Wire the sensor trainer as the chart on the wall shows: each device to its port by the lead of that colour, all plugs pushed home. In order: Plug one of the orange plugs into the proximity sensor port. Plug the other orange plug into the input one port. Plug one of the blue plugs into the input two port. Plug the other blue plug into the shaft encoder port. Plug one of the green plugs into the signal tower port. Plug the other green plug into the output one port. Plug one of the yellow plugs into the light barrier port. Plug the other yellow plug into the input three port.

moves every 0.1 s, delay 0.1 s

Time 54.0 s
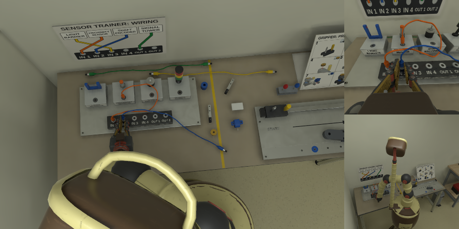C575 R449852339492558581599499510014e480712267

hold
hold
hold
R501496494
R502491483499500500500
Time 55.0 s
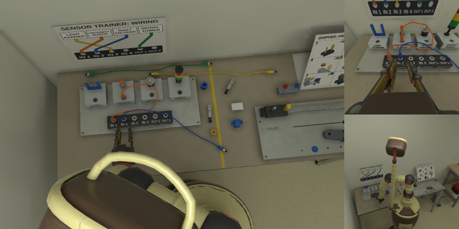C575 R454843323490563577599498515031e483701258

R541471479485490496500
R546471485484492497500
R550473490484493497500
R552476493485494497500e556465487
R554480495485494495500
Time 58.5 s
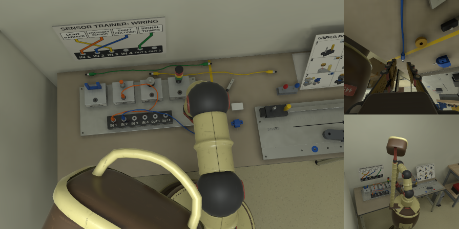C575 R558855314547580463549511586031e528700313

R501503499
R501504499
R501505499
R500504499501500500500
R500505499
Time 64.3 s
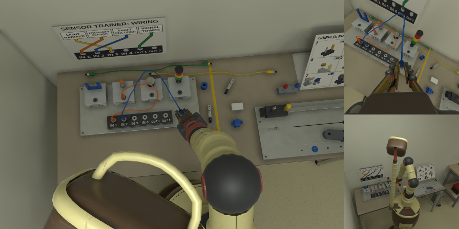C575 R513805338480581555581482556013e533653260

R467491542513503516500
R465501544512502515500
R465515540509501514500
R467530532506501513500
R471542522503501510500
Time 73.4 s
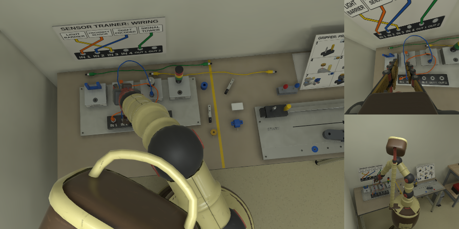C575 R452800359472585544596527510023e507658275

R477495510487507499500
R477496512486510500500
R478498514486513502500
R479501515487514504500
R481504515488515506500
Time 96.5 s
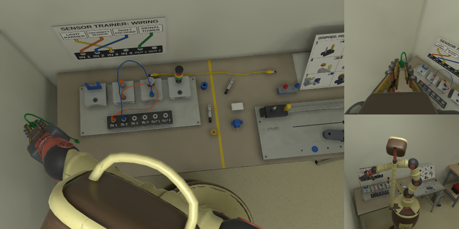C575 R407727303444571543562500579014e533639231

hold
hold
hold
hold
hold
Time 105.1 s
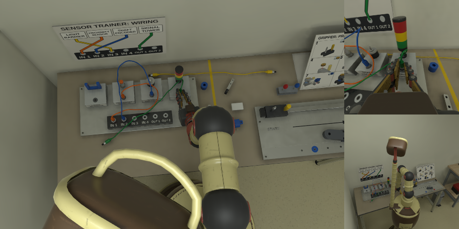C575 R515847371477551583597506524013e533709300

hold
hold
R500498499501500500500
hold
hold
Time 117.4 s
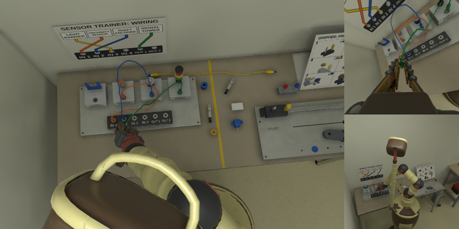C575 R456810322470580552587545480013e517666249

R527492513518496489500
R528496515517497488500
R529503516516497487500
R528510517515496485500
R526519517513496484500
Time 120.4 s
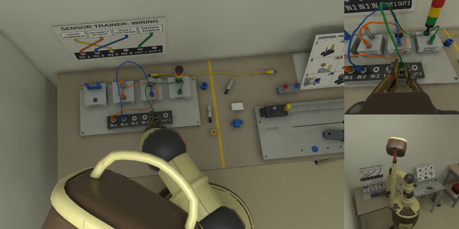C575 R486849344492570571600502510013e501698282

R502505498
R502506497
R502506497
R503508497
R503509497
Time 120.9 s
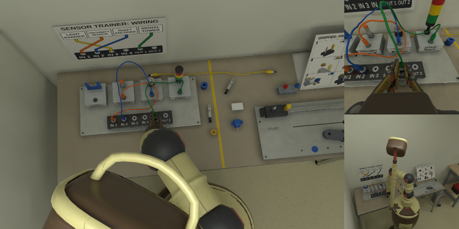C575 R486850344491568572600502510013e500700283

R503510496
R503509496
R504511495
R501498498499500500500
hold
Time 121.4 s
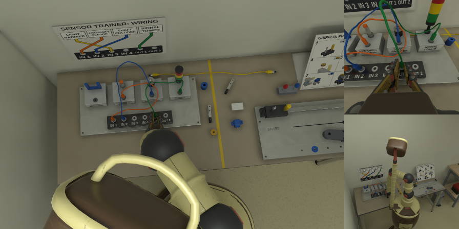C575 R486852344491567574599502510013e500702283

R501498499498500500500
hold
hold
hold
R502502497499500500500
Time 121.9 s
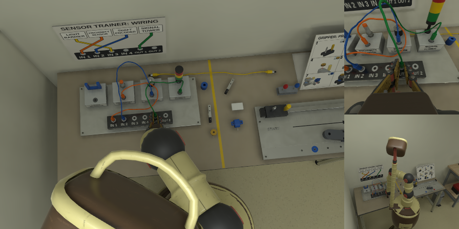C575 R486852344491569572599502510013e500701283

R503505497
R502503497
R502501497
hold
hold
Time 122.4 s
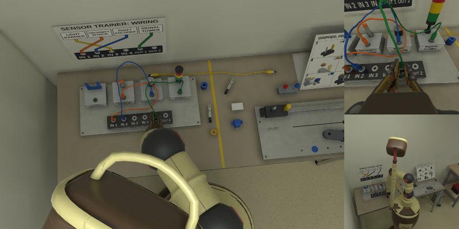C575 R486852344491568572599503510013e500701283

R501498498500500500500
hold
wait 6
R501498499500500500518
hold
hold
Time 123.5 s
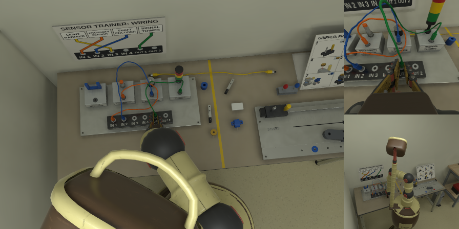C575 R486852344491568572599502510013e500701283

hold
R500498499
hold
hold
R502494492499500500500
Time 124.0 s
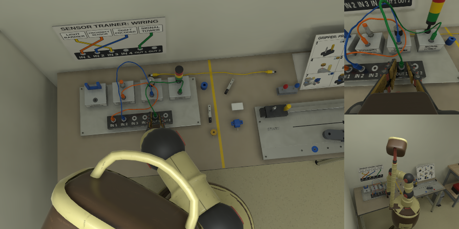C575 R486852344491569572599502510031e500701283

R504488480
R508481468499500499500
R514475460499499499500
R525471467498497497500
R538472479495494494500
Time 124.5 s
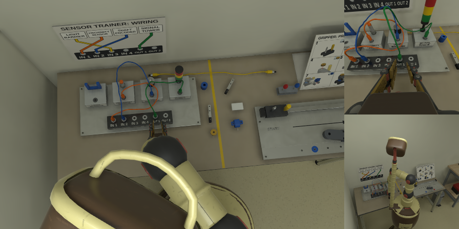C575 R490844331491570571599502511031e501693276

R547475495492492492500
R552478507490490491500
R553480514490489490500
R553481516490489489500
R551482515490489488500
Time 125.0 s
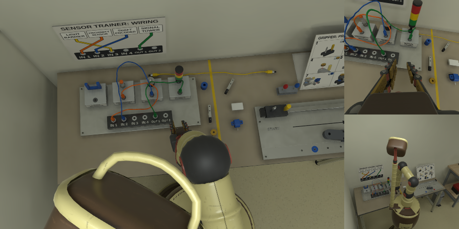C575 R514833332491581558595491528031e523676273

R550482515489488488500
R548484516489488488500
R548486518489489488500
R547489520489489487500
R545491522489488487500
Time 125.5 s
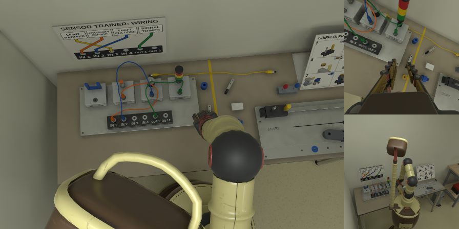C575 R538825340497592540584480550031e538665274

R543494525489488488500
R542496527489488488500
R540498529489488488500
R538500530490488488500
R536503530490488488500
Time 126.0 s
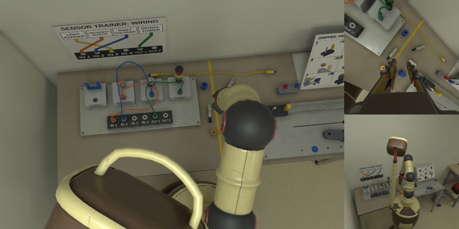C575 R557824354509597522566478571031e544664289

R535504532489488488500
R534505533489488487500
R534505534490488487500
R535505533490488488500
R536505533490488488500
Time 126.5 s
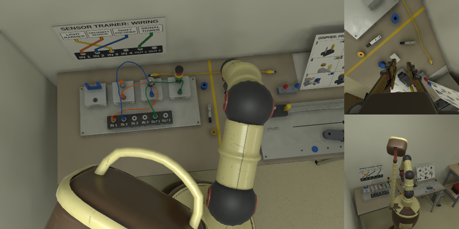C575 R574827371526596507545482587031e548674303

R536506534490488488500
R536506535490488488500
R538506536490487488500
R539506538490487488500
R541508538490488488500
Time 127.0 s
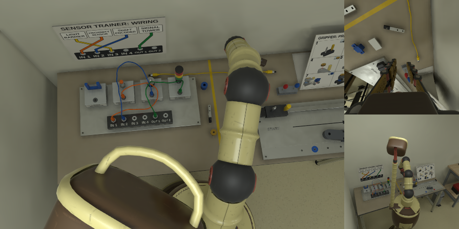C575 R592831389543590496522493597031e551690318

R541510538490488488500
R541517534491488488500
R540525529492489489500
R535534518494491491500
R529540507496493493500
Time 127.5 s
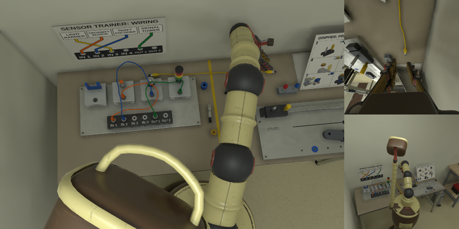C575 R612840407560580491504509600031e556715332

R521539499498495496500
R514532495
R508519496
R504508497
hold
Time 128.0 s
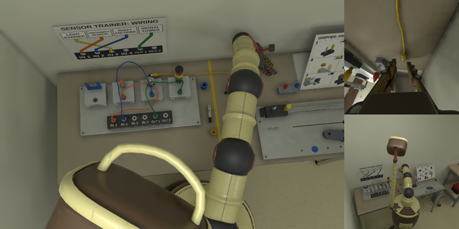C575 R620856407564576491499512599031e560733335

hold
hold
R500501499
R500503500
R499505500501499500500
R499504500
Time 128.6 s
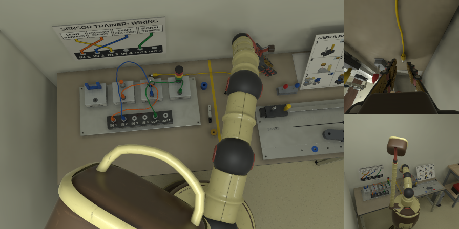C575 R620857407564576492499512599031e560734335

R500504499
R501503499
R501504498
R500504498
R500503499
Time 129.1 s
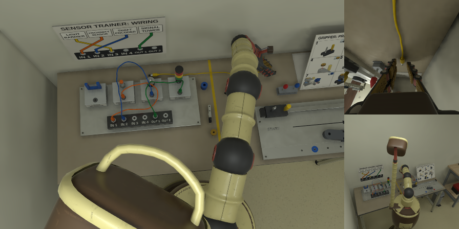C575 R620860408564577493498511599031e560737336

R500503499
R501503499
R501504498
R501504498
R500498498
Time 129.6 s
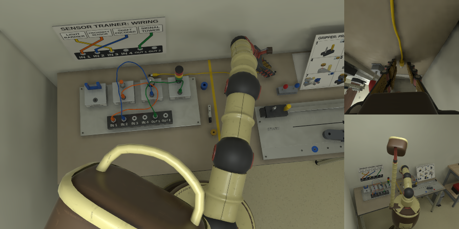C575 R620862408564576493498511599032e560739336

hold
hold
hold
hold
hold
hold
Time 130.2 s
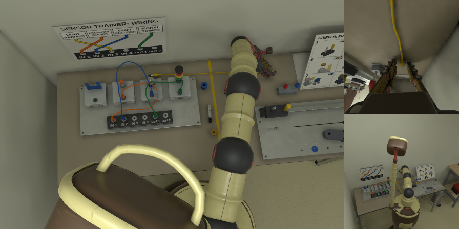C575 R619862408564576493498511599031e560739336

hold
R501499498
hold
hold
R501499498501500500468
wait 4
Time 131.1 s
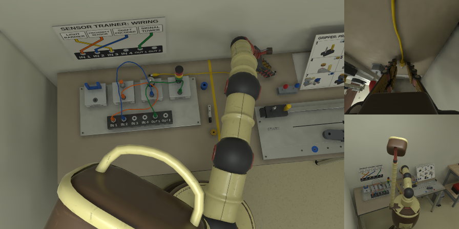C575 R620862408564577493498511599027e560739336

hold
hold
hold
hold
hold
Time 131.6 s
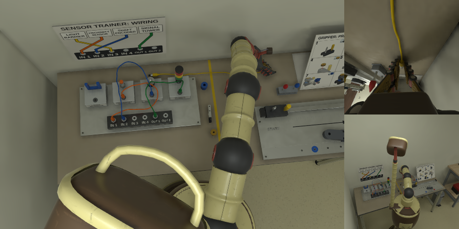C575 R620862408564577493498511599013e560739336

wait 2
R498491498
R495477498500500501500
R490459497502501503500
R486445497505504506500
R483437496509507510500
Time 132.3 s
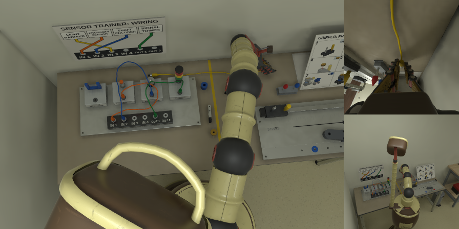C575 R618855408563577494498509600013e559730335

R482433496513509514500
R481432496517511517500
R480432497519513519500
R479434497520514519500
R478436499521515518500
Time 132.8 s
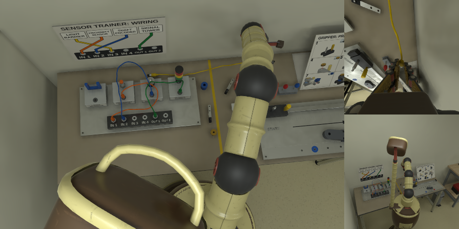C575 R607823406543590507514485598013e559694321

R478438498522515518500
R478440499522515517500
R478440499522515516500
R478442499522516516500
R478443500523516516500
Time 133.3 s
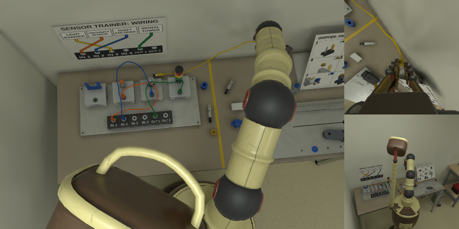C575 R596793405522591535545459579013e557668299

R478444500523516515500
R478443500523517514500
R477442500523517514500
R477442499523517513500
R478442499523517512500
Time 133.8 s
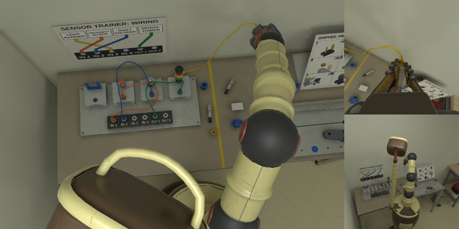C575 R584765405515575564576450542013e550653278

R478442499523517512500
R477442499523517513500e483494470
R476442497522517513500e484492473
R476442495522518513500e485491474
R475442488521518514500
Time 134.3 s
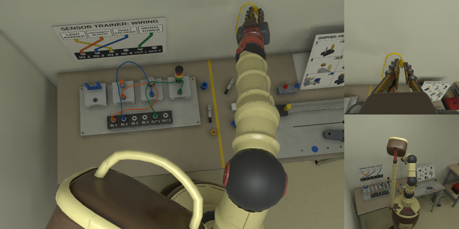C575 R572736405524550583592461496013e541647259

R474445479520518515500
R474449467519519516500
R474459455516519517500
R475471445513519517500
R478483438509519518500
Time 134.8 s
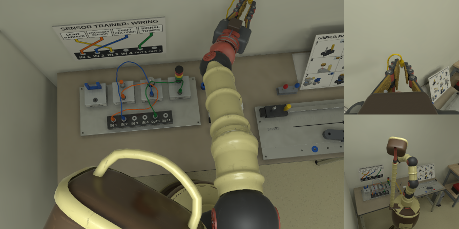C575 R558711392542530586590494457013e535642240

R481495434506520518500
R482502434503520518500
R480508434500518518500
R476511436497517518500
R472513437494515517500
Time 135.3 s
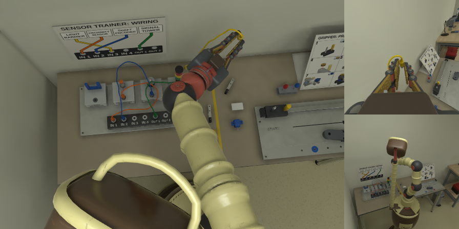C575 R547709359558538572568525431013e540640220

R467515440492514516500
R463516443490512514500
R459518447487510513500
R455519450484508511500
R453520453483507508500
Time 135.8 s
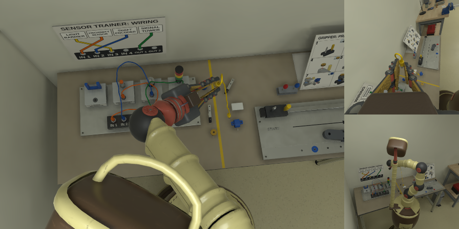C575 R530717328559562552544529415013e547640214

R454519456483506505500
R457518461483505503500
R463514467485503502500
R472511474488501501500
R482506483493501500500
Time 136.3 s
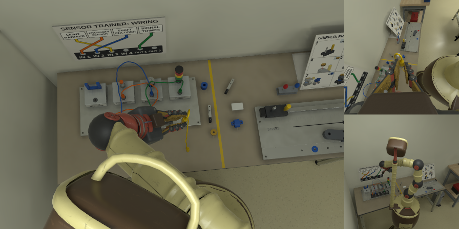C575 R507727307558577527534507406013e542638225

R493502492497501500500
hold
hold
hold
R500499499
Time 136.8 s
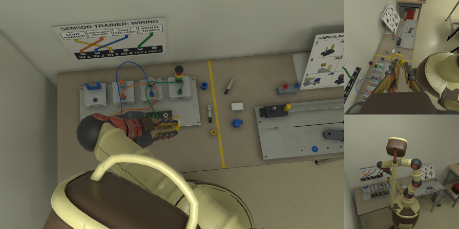C575 R503729303558579521534501406013e539638227

hold
R500500499
hold
hold
hold
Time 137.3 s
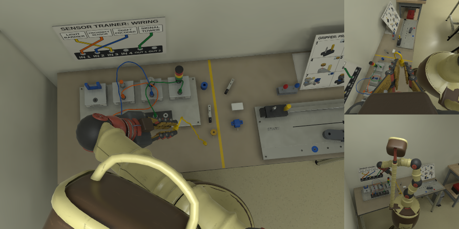C575 R502730303558579521534501406013e538638228

hold
hold
hold
hold
hold
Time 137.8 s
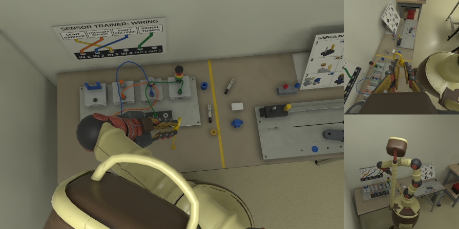C575 R502730303558579521534501406013e538638228

hold
hold
hold
hold
hold
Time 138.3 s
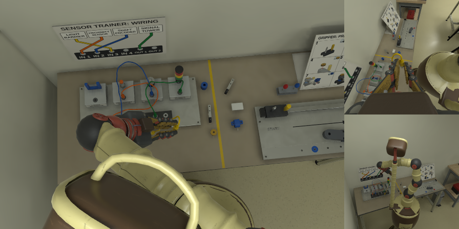C575 R502730303558579521534501406013e538638228

hold
hold
hold
hold
hold
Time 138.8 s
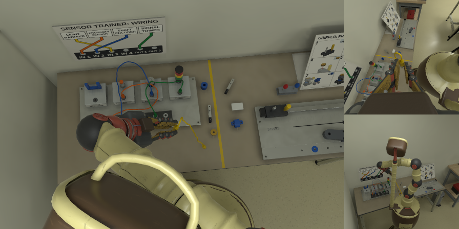C575 R502730303558579521534501406013e538638228

hold
hold
hold
hold
hold
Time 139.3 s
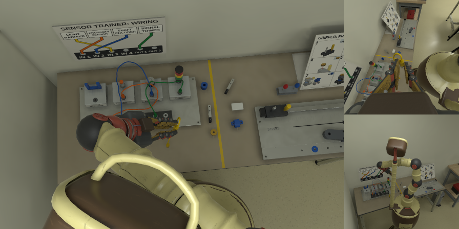C575 R502730303558579521534501406013e538638228

hold
hold
hold
hold
hold
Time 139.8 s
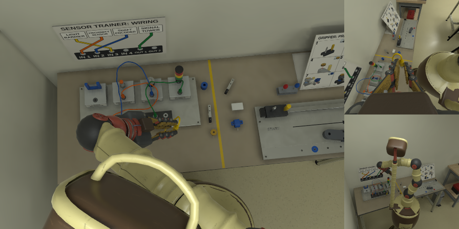C575 R502730303558579521534501406013e538638228

hold
hold
hold
hold
hold
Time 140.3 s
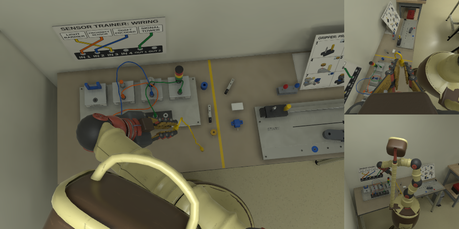C575 R502730303558579521534501406013e538638228

hold
hold
hold
hold
hold
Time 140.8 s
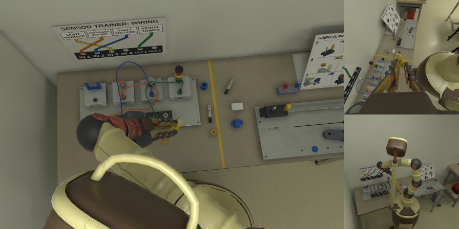C575 R502730303558579521534501406013e538638228

hold
hold
hold
hold
hold
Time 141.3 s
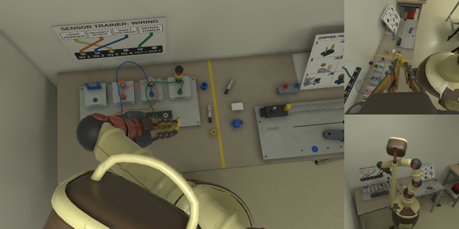C575 R502730303558579521534501406013e538638228

hold
hold
hold
hold
hold
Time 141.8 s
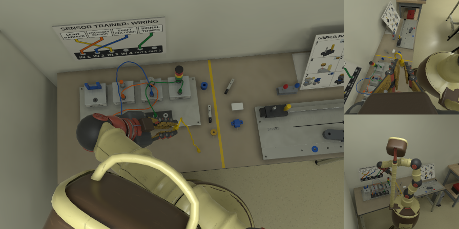C575 R502730303558579521534501406013e538638228

hold
hold
hold
hold
hold
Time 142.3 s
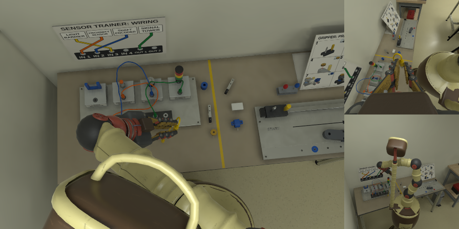C575 R502730303558579521534501406013e538638228

hold
hold
hold
hold
hold
